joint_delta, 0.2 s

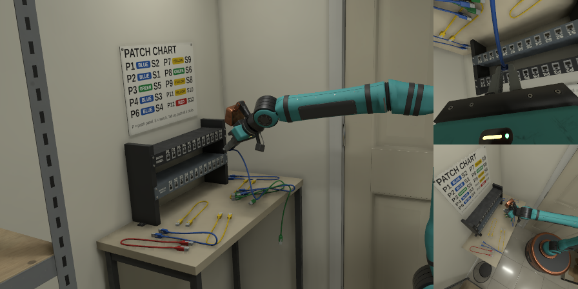R joints -17 -6 103 -29 38 39, 743 132 223, 77 -9 -63, 11 99 0, 13. Camera -175 1374 599, 60 -76 -23, -79 -61 -6

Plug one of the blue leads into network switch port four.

R462494551510442484487
